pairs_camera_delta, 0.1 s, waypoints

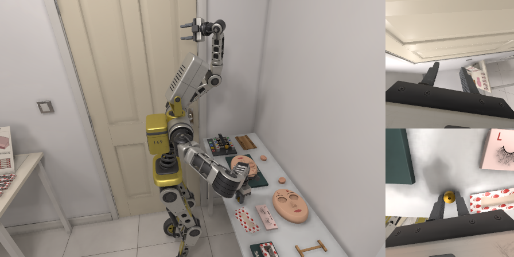R 249 376 1212, 3 86 50, 43 45 -79, 26. L -53 -526 1247, -88 -7 46, 2 98 19, 50. Base. Camera 960, -3 -86 -51

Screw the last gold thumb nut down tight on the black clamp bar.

R: position x=-1 y=-19 z=-11 grip=-8 | L: position x=+1 y=+0 z=+0 rotation rx=-0.4 ry=-0.2 rz=+0.9 | base forward=+0 left=+0 turn_left=-0.1
